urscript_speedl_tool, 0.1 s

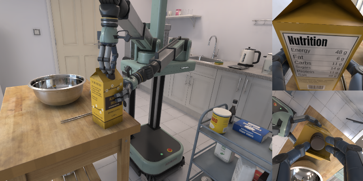R -94 141 600, 0 100 0, -26 0 -96, 34, tips 0 -26 145, 12 26 146, -12 25 146. L -100 257 627, -68 23 -70, -72 1 70, 88, tips 0 54 146, 12 -51 147, -12 -51 147. Camera 386, 2 36 93, 100 -5 0

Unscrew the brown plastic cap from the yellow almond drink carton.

speedl(in_tool([0.003, -0.004, -0.005, -0.01, 0.01, 1.48]), a=5) # right
rq_move(168) # right
set_thumb([0.000, -0.011, 0.002]) # right
set_index([0.000, 0.000, 0.000]) # right
set_middle([0.000, 0.000, 0.000]) # right
speedl(in_tool([0.000, 0.000, 0.000, 0.00, 0.00, 0.00]), a=5) # left
rq_move(107) # left
set_thumb([0.000, 0.000, 0.000]) # left
set_index([0.000, 0.000, 0.000]) # left
set_middle([0.000, 0.000, 0.000]) # left
